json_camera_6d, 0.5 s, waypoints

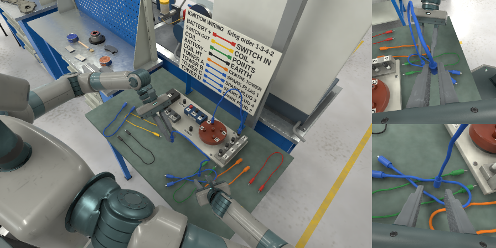R 70 253 1016, -24 -11 97, 94 -29 20, 41. L -63 52 924, 45 86 24, -76 51 -40, 14. Base. Camera 1005, 1 -61 -80
{"right": {"position": [0.070, 0.253, 1.016], "rotation": [-0.254, -0.952, -0.168, 0.938, -0.285, 0.199], "gripper": 0.041}, "left": {"position": [-0.063, 0.052, 0.924], "rotation": [0.462, 0.001, -0.887, -0.764, 0.508, -0.397], "gripper": 0.014}, "base": [0.000, 0.000, 0.000]}

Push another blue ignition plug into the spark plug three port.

{"right": {"position": [0.064, 0.231, 1.047], "rotation": [-0.261, -0.951, -0.167, 0.937, -0.291, 0.192], "gripper": 0.036}, "left": {"position": [-0.063, 0.053, 0.923], "rotation": [0.460, 0.000, -0.888, -0.765, 0.508, -0.396], "gripper": 0.000}, "base": [0.000, -0.001, 0.000]}
